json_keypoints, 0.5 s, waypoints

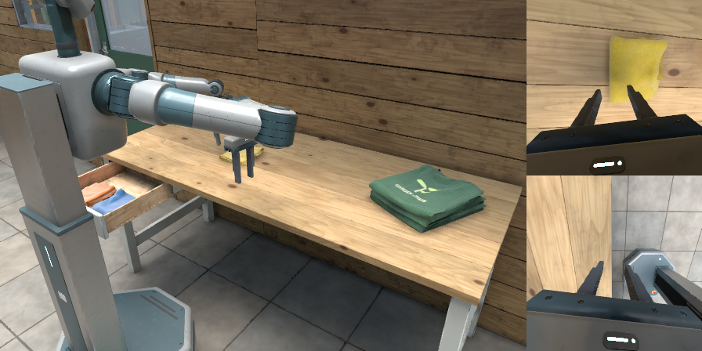R 393 -372 941, -1 0 -100, -99 14 1, 50. L 703 -4 872, 0 -13 -99, 21 -97 13, 61. Base. Camera -614 -1230 1648, 70 54 -47, 60 -80 -3
{"right": {"points": [394.1, -372.1, 1061.1, 427.7, -377.2, 940.8, 358.5, -367.4, 941.4]}, "left": {"points": [703.0, 11.6, 991.4, 711.1, -43.5, 877.6, 694.1, 35.2, 867.3]}, "base": [0.0, 0.0, 0.000]}

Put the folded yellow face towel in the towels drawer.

{"right": {"points": [394.3, -372.4, 1061.0, 427.8, -377.3, 940.7, 358.6, -367.5, 941.3]}, "left": {"points": [741.8, -4.5, 965.8, 744.7, -62.7, 853.3, 740.9, 17.5, 841.0]}, "base": [0.1, -0.2, 0.000]}
